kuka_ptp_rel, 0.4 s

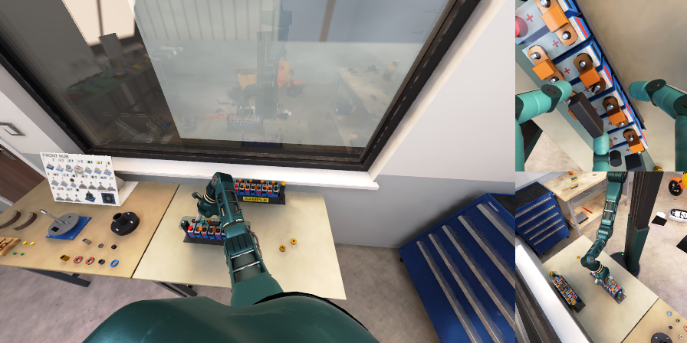R joints -54 36 66 41 -104 93, 309 430 1004, -1 -1 -100, 87 -50 0, 67, tips 0 -42 152, 35 20 152, -37 21 152. Torso joints 834. Base. Head 34 46. Camera 97 46 1730, 57 39 -72, 56 -83 0

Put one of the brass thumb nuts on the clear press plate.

PTP_REL {A1 0.11, A2 0.15, A3 2.48, A4 0.47, A5 -2.03, A6 1.72}
